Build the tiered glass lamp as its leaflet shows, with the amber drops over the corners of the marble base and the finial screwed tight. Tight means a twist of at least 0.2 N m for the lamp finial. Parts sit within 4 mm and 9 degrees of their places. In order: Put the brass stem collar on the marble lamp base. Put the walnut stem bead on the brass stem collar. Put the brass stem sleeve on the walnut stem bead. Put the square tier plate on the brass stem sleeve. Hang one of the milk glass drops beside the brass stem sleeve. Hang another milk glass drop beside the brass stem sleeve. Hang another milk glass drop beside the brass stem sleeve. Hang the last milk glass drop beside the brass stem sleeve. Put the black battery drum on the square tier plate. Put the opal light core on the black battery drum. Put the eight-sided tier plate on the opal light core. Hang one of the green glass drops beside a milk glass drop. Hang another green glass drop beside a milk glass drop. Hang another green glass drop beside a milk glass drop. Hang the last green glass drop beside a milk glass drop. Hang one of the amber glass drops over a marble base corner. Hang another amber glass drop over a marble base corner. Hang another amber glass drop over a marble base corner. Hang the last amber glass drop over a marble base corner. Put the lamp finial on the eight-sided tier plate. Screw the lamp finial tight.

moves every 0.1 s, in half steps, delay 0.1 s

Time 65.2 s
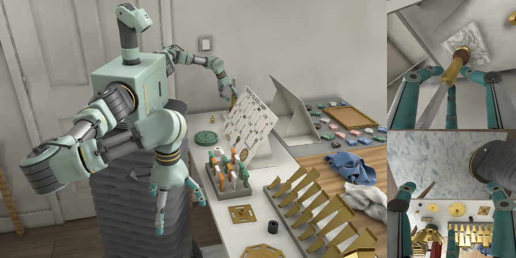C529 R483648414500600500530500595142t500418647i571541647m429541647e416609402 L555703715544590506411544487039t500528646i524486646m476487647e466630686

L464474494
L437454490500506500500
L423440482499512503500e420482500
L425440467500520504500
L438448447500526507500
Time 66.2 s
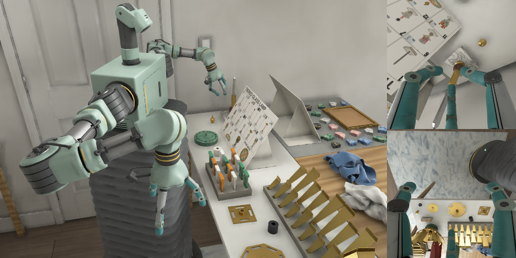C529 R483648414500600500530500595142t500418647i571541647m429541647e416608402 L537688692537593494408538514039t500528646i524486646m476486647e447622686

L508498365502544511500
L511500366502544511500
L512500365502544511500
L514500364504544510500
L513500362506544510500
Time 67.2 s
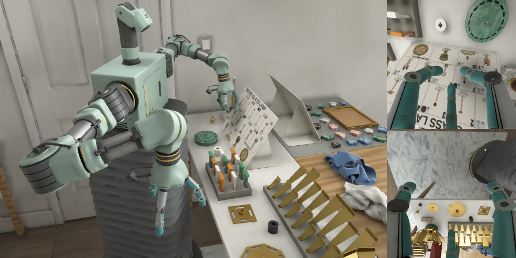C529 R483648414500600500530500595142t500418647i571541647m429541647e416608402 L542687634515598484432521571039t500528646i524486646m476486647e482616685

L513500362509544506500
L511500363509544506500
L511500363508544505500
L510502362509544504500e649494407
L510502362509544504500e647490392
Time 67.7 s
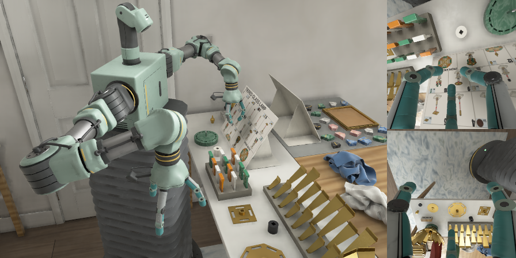C529 R483648414500600500530500595142t500418647i571541647m429541647e415608402 L545686604505599488458513590039t500528646i524486646m476486647e514616671

L510504362511544503500
L510506364511544503500
L510508364511544503500
L511508363510544501500
L510514364510542501500e587494344
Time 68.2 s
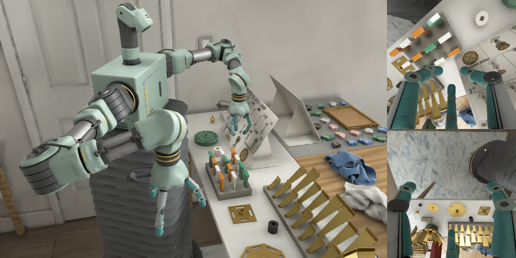C529 R483648414500600500530500595142t500418647i571541647m429541647e415609402 L547687575500600496489504599039t500528646i524486646m476486647e541615643

L510518364507538500500e571494345
L511522366504528500500
L512526368502514499500
L511534370
L508542373
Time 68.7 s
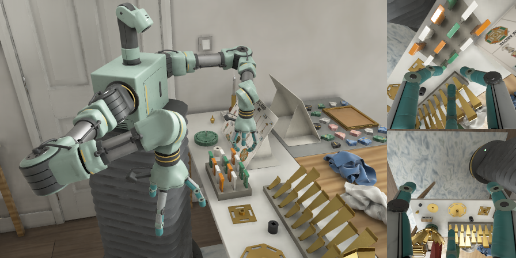C529 R482648414500600500530500595142t500418647i571541647m429541647e415609402 L550691545499600501511499599039t500528646i524486646m476486647e552617611

L505552376
L503560380
L497570386
L490580393
L477590406
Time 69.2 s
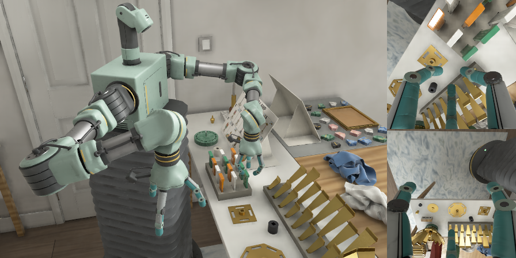C529 R482648414500600500530500595142t500418647i571541647m429541647e415609402 L551703519499600501511499599039t500528646i524486646m476486647e552628584

L468594419
L462586439
L464570457
L475544478
hold
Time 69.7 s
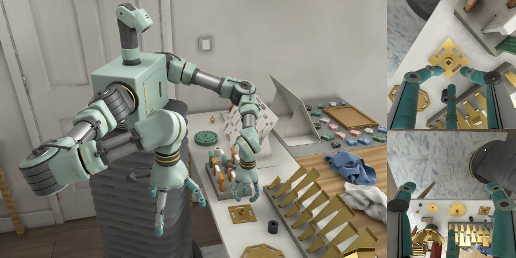C529 R482648414500600500530500595142t500418647i571541647m429541647e415609402 L545721504499600501511499599039t500528646i524486646m476486647e546640570

hold
hold
hold
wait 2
L498500504
hold
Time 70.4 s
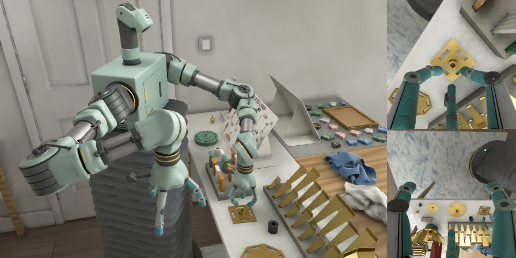C529 R482648414500600500530500595142t500418647i571541647m429541647e415609402 L544722503500600500511500599039t500528646i524486646m476486647e546641570

hold
hold
L499518506
L500538507
L498560508500502500500
L499568506t500497500i497502500m504502500
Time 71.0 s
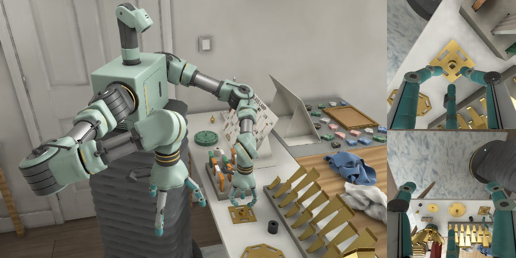C529 R482648414500600500530500595142t500418647i571541647m429541647e415609402 L544726504500600500511500599039t500528646i524486646m476486647e545644570

L499560506t500496500i496502500e485530491
L499546503499500498500t500496500i496502500m504502500e488520489
Lt500496500i496502500m504502500
L497512502t500496500i496502500m504502500
Lt500496500i496502500m504502500
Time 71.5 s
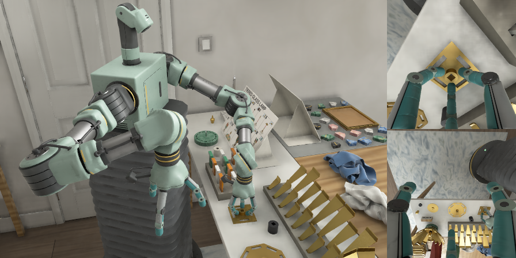C529 R482648414500600500530500595142t500418647i571541647m429541647e415609402 L544736504500600500512500599029t500523646i520489646m481489647e542649568

Lt500496500i496502500m504503500
L499500503t500496500i496502500m501500500
Lt500501500i499500500m501501499
Lt500490495i486508492m515509491
Lt500481490i476514484m526515483
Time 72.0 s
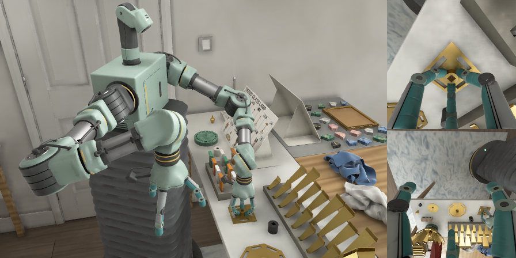C529 R482648414500600500530500595142t500418647i571541647m429541647e415609402 L544736504500600500512500599022t500519646i516491646m483491646e542649569

Lt500479489i474515482m527515482
L498498501i475514483
L498478501m525515483
L499454503500502500500
L500418504500510500500
L500392507500520500500
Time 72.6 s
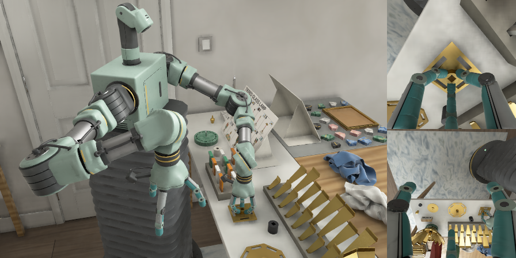C529 R482648414500600500530500595142t500418647i571541647m429541647e415609402 L544731504500600500512500599019t500518646i515492646m485491646e544645570

L500374512500528500500t500478487i473515480m528517480
L500368519500530500500t500475485i470517477m531519476
L499368529500532500500t500472483i467519473m534520473
L501370539500532500500t500473483
L502376556500532500500
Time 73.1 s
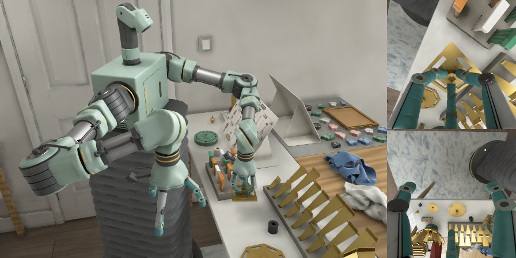C529 R482648414500600500530500595142t500418647i571541647m429541647e415609402 L544702508501600500534500594018t500518645i515492645m485491646e551625576

L505386572501530502500
L506402593501530502500
L508420608501530502500
L508442622500532500500
L509460631500532500500e492450623
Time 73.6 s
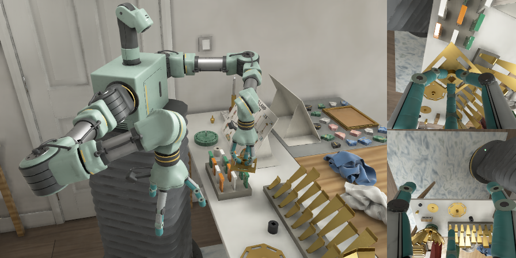C529 R482648414500600500530500595142t500418647i571541647m429541647e415609402 L546683525500600500553500585018t500517645i515492645m485491646e554608596

L509476636500532500500
L510484637501530502500
L510492637501530502500
L510494637503530501500
L509496638502532499500
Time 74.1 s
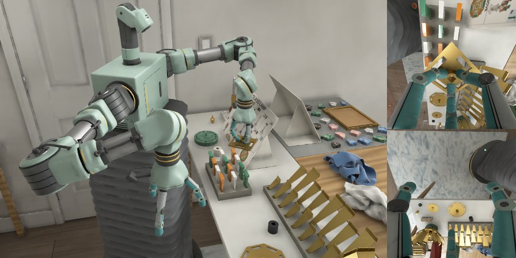C529 R482648414500600500530500595142t500418647i571541647m429541647e415609402 L548678553500600499571501571018t500517645i515492645m485491646e548603625

L509496638502532499500m533522473
L509494638500532500500e433488622
L509490638500530500500e423488619
L506486638500530500500e416492611
L506486638502530499500e410498606
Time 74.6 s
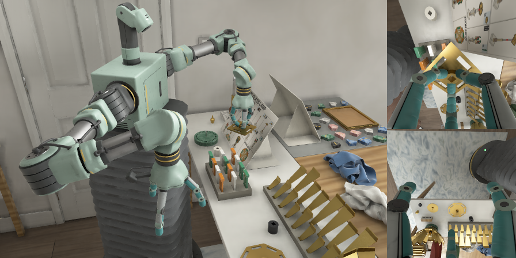C529 R482648414500600500530500595142t500418647i571541647m429541647e415609402 L551676582500600499585500552018t500518645i514491645m485491646e533601652

L503482637503532501500
L505480636502532499500
L505478636500532500500
L504478634500532500500
L502476635501532502500
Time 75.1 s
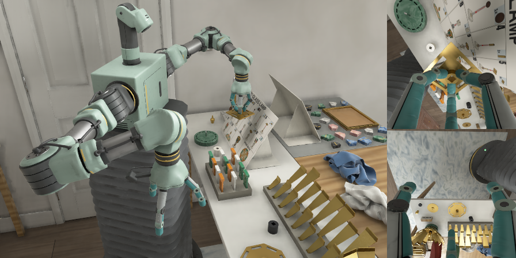C529 R482648414500600500530500595142t500418647i571541647m429541647e415609402 L552672612500600499595500531018t500518645i514491645m485491646e511605672

L502476635503532501500
L502474635503530501500
L502474635502530499500
L500476637502530499500
L500478637502530499500
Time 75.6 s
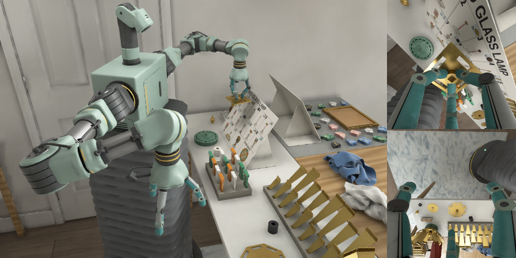C529 R483648414500600500530500595142t500418647i571541647m429541647e415609402 L553666640500600499600500509018t500518645i514491645m485491646e494616682

L500478637503526501500
L500478637503518501500
L500480637503510501500
L500482637
L499484635
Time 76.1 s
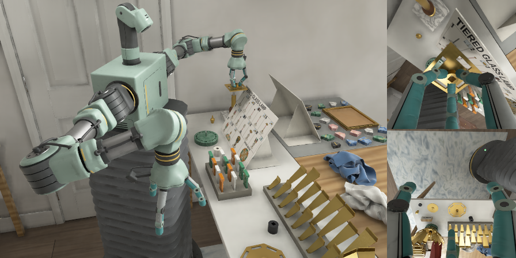C529 R483648414500600500530500595142t500418647i571541647m429541647e415609402 L553662669500600499600500494018t500518645i514491645m485491646e485620684

L500486632
L500490613
L502494591
L502496553
L501498525
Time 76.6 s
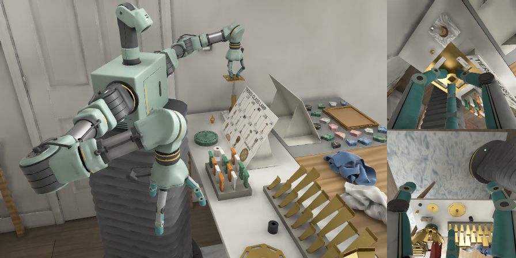C529 R483648414500600500530500595142t500418647i571541647m429541647e415609402 L553660694500600499600500494018t500518645i514491645m485491646e485618684

L499498506
hold
hold
hold
hold
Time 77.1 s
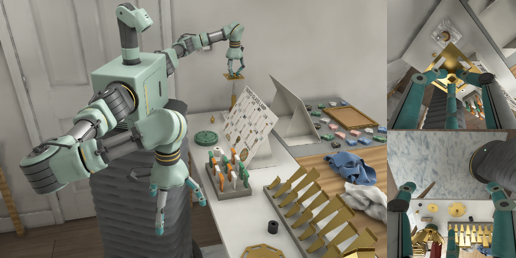C529 R483648414500600500530500595142t500418647i571541647m429541647e415609402 L553660696500600500600500494018t500518645i514491645m484491646e486618684

L499500498e505504497
L498500497
hold
L498500497
hold
Li469520474
hold
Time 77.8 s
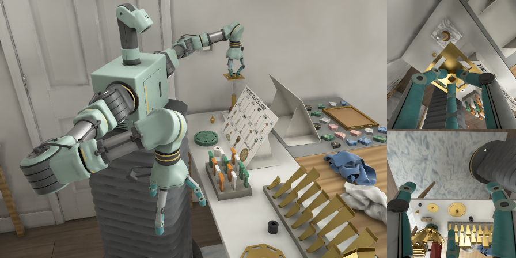C529 R483648414500600500530500595142t500418647i571541647m429541647e416609402 L553660696500600500600500494018t500518645i514491645m484491646e486618684

L498496508
L496488524499502498500
L499478543
L503470557498506497500
L508480566498506497500
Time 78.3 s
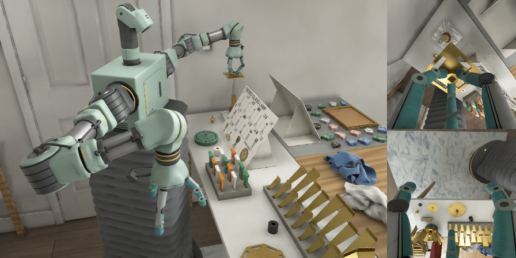C529 R483648414500600500530500595142t500418647i571541647m429541647e416609402 L553657700500600499600500493018t500518645i514492645m485491646e488617684

L507508568498506497500
L509534563
L508546554
L509536537
L503522520
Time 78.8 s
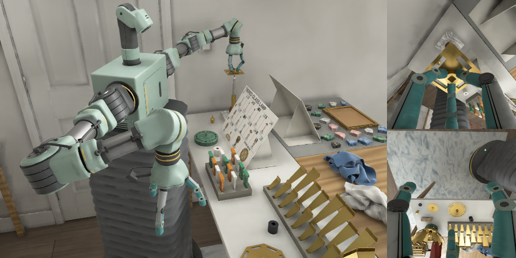C529 R483648414500600500530500595142t500418647i571541647m429541647e416609402 L556661714501600497599498490018t500518645i514492645m485491646e494614681

hold
hold
hold
hold
L499502498
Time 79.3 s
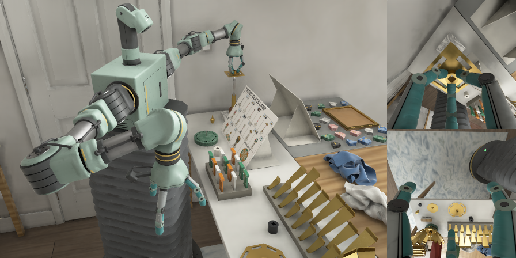C529 R483648414500600500530500595142t500418647i571541647m429541647e415609402 L556662715502600498599498490018t500518645i514492645m485491646e495614681

L498506497
L498512497
L496514498
L497514499
L497514499
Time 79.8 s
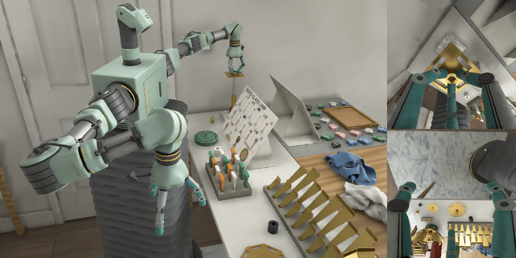C529 R483648414500600500530500595142t500418647i571541647m429541647e416609402 L556665715502600498600498490018t500518645i514492645m485491646e494614682

L497514499
L498514497
L498514497
L499514498
L497514499
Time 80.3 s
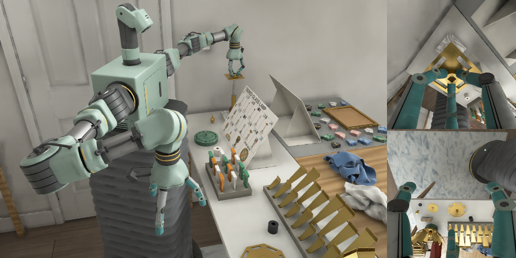C529 R483648414500600500530500595142t500418647i571541647m429541647e416609402 L556667715502600498600498490018t500518645i514492645m485491646e494615682

L497512499
L496512498
L497514499
L497512499
hold
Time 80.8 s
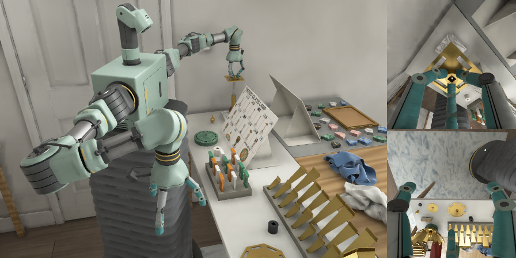C529 R483648414500600500530500595142t500418647i571541647m429541647e416609402 L556670715502600498599498490018t500518645i514492645m485491646e494615682

hold
hold
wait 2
L497520499
L497540499
L496562498500502500500
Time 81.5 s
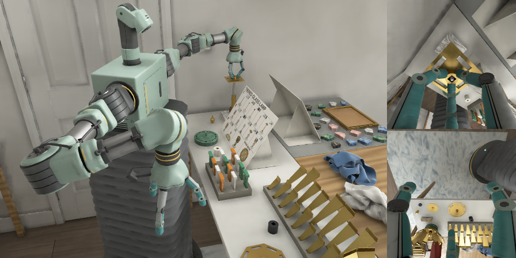C529 R483648414500600500530500595142t500418647i571541647m429541647e415609402 L556672715502600498599498490018t500518645i514492645m485491646e494615682

L496572498
L496576500
L496576500t499478488i475515483m526517482
L496560500502500499500t500492496i491506495m510506495
L494544499t500501500i501500500m499500500
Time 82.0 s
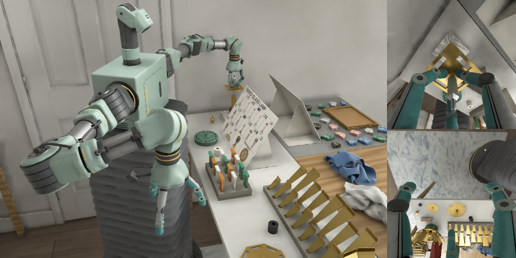C529 R483648415500600500530500595142t500418647i571541647m429541647e415609402 L556687715502600498599498489019t500518645i515492645m484491646e496617681

L496522498t500502500i502499500m499499500
Lt500502500i502498500m498498500
L497498499t500502500i502498500m498498500
L497492499i503498500m497498500
Li503498500m497498500
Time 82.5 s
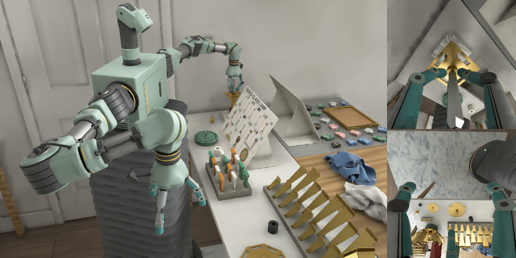C529 R482648414500600500530500595142t500418647i571541647m429541647e415609402 L556691715502600499599498489027t500523646i518490646m481489646e495617681

Lt500502500i503498500
Li502499501
hold
Lt500501501i501499501
L499496498m499500500
L499478498
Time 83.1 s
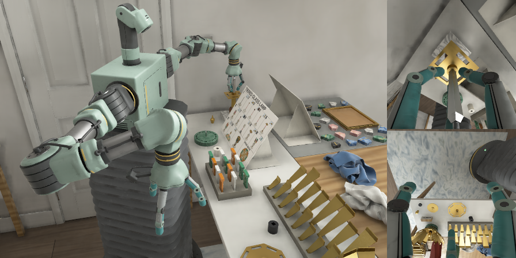C529 R483648414500600500530500595142t500418647i571541647m429541647e416609402 L556690715502600499599498489033t500525647i521488647m479488646e495617681

L499454498t500499500i499501500m501500500
L498420501t500495498i494503498m505503498
L497396499t500499500i499501500m501500501
L496386498500496500500m500500501
L494394490500492500500
